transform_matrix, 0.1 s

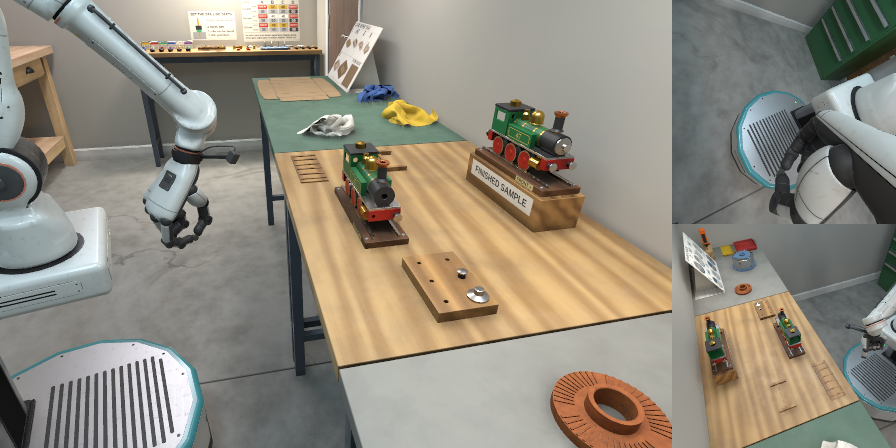R 367 -13 736, 23 25 -94, -86 -40 -32, 0, tips 25 50 155, 26 79 156, 9 63 97, -14 58 86, -30 57 78. Base. Camera 289 -944 1260, 38 79 -48, 90 -43 1
matrix: 0.453 -0.862 0.228 0.367 -0.882 -0.398 0.251 -0.013 -0.126 -0.315 -0.941 0.736; gripper: 0.000; thumb: 0.025 0.050 0.155; index: 0.026 0.079 0.156; middle: 0.009 0.063 0.097; ring: -0.014 0.058 0.086; little: -0.030 0.057 0.078
base: 0.000 0.000 0.000

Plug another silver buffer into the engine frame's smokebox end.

matrix: 0.383 -0.871 0.309 0.389 -0.915 -0.310 0.259 -0.032 -0.130 -0.382 -0.915 0.777; thumb: 0.025 0.052 0.154; index: 0.026 0.077 0.155
